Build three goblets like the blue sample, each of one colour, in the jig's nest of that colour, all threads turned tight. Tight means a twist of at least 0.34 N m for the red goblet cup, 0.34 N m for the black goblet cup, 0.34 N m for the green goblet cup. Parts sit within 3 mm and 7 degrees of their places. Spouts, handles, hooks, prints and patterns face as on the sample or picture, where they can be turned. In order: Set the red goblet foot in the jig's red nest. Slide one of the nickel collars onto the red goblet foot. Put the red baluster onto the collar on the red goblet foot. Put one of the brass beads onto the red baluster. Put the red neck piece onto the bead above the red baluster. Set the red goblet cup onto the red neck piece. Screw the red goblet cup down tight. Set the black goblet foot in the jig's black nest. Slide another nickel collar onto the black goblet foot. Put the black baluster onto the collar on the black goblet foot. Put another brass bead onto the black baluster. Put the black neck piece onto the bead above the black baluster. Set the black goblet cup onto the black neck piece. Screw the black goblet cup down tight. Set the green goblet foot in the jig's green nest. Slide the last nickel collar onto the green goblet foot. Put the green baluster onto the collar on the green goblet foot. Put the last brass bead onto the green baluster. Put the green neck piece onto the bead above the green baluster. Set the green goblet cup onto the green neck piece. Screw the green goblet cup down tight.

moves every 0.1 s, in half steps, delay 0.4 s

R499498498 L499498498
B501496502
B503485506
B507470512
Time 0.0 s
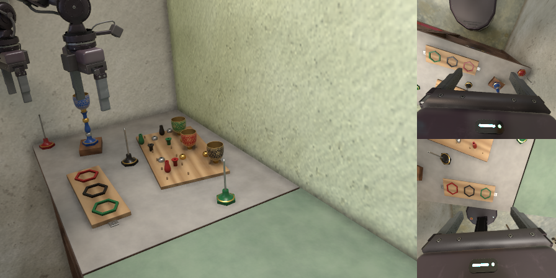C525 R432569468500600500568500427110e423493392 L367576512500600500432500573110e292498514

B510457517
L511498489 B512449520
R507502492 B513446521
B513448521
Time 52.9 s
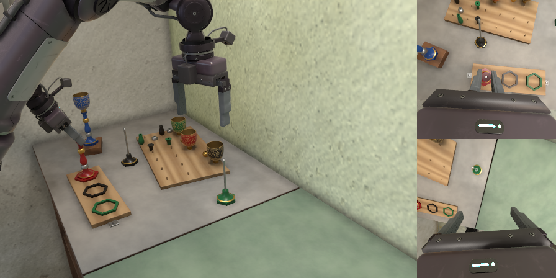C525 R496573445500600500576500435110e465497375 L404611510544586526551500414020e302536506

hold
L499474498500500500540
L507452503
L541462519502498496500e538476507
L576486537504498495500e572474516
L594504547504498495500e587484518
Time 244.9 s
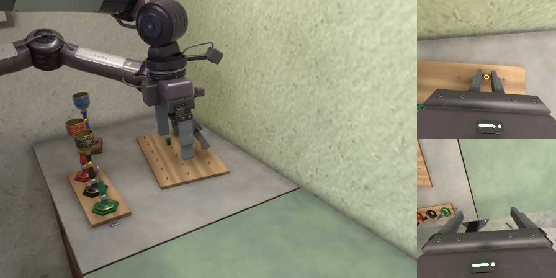C525 R484573415500600500543500410110e427497363 L493629532549586517533500405021e387543522

L424474423
L423474425
L423474425
L424474423
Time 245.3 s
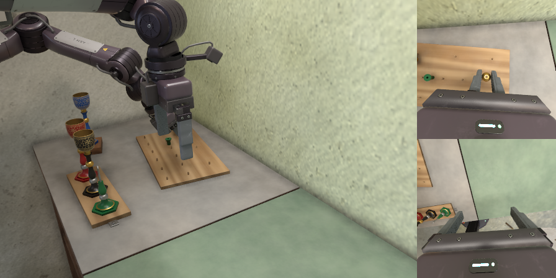C525 R483573415500600500543500410110e427497363 L478619518549585517533500405021e377534529

L424474423e501474488
L424474423e505470482
L424474423
L424474423
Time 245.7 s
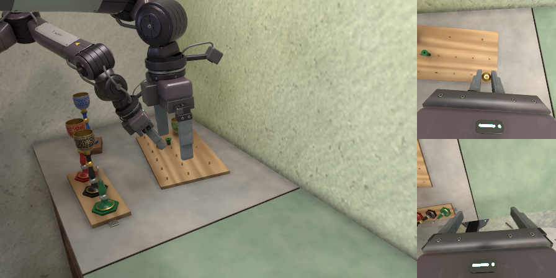C525 R483573415500600500543500410110e427497363 L462613501549585517532500405021e372528532

L426474424e516458458
L430478429e514446447
L444492443e516464455
L464508464e515480467
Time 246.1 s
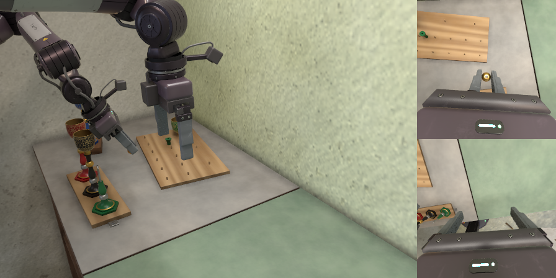C525 R483573415500600500543500410110e427497363 L445608484549585517532500405021e372521529

L481510485e508490481
hold
L497500501
hold
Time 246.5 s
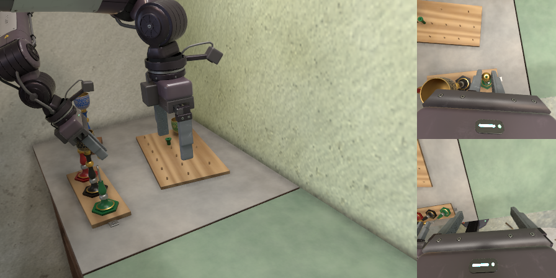C525 R483573414500600500543500410110e427497363 L431603469549585517533500405021e375512519

hold
L498502499
L498504499
L500508500
